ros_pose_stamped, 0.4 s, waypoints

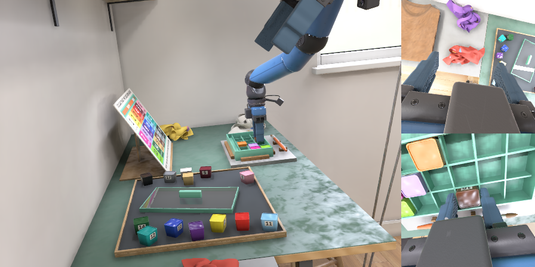R 190 -661 54, 0 0 -100, -20 -98 0, 41. L 495 132 438, 63 -13 -77, -20 -98 0, 94. Camera 750 650 457, -24 -94 -25, -96 27 -10
right_pose: {position: {x: 0.1898, y: -0.6614, z: 0.0535}, orientation: {x: -0.995, y: 0.102, z: -0.001, w: 0.000}}
right_gripper: {position: 0.0410}
left_pose: {position: {x: 0.4948, y: 0.1315, z: 0.4379}, orientation: {x: 0.935, y: -0.094, z: 0.340, w: 0.034}}
left_gripper: {position: 0.0940}

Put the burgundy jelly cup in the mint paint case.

right_pose: {position: {x: 0.1906, y: -0.6609, z: 0.0731}, orientation: {x: -0.995, y: 0.102, z: -0.001, w: 0.000}}
left_pose: {position: {x: 0.4950, y: 0.1307, z: 0.4372}, orientation: {x: 0.935, y: -0.094, z: 0.340, w: 0.034}}
